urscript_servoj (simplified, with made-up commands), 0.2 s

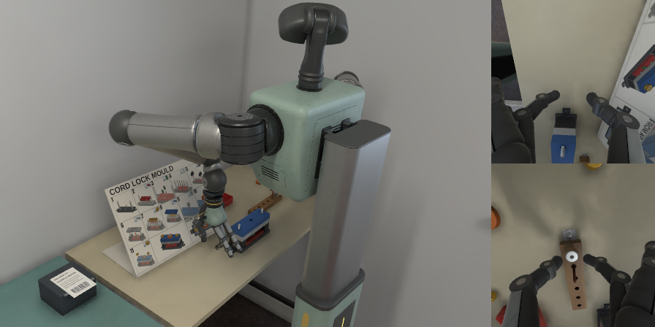R joints 82 65 -121 96 -54 -6 -63, 419 -428 52, -5 0 -100, -100 -6 5, 32, tips 0 -26 145, 23 103 129, 0 24 147, -23 101 131. L joints 83 18 -122 125 -65 -25 18, 295 86 93, 0 0 -100, 100 9 0, 42, tips 0 30 145, 23 -102 129, 0 -29 147, -23 -100 131. Torso joints 865. Base. Camera -600 1012 1018, 58 -69 -44, -74 -67 8
right: servoj([1.4306, 1.1298, -2.1178, 1.6842, -0.9415, -0.1077, -1.0974])
right: rq_move(191)
right: set_thumb([0.000, -0.026, 0.145])
right: set_index([0.023, 0.103, 0.129])
right: set_middle([0.000, 0.024, 0.147])
right: set_ring([-0.023, 0.101, 0.131])
left: servoj([1.4416, 0.3224, -2.1321, 2.1841, -1.1300, -0.4393, 0.3209])
left: rq_move(171)
left: set_thumb([0.000, 0.030, 0.145])
left: set_index([0.023, -0.102, 0.129])
left: set_middle([0.000, -0.029, 0.147])
left: set_ring([-0.023, -0.100, 0.131])
set_torso([0.865])
set_base([0.000, 0.000, 0.0000])

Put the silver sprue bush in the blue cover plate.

right: servoj([1.4042, 1.1150, -2.1194, 1.6613, -0.9132, -0.1102, -1.1041])
right: rq_move(222)
right: set_thumb([0.000, -0.017, 0.145])
right: set_index([0.023, 0.102, 0.129])
right: set_middle([0.000, 0.017, 0.147])
right: set_ring([-0.023, 0.103, 0.129])
left: set_thumb([0.000, 0.031, 0.145])
left: set_index([0.023, -0.102, 0.130])
left: set_ring([-0.023, -0.103, 0.128])
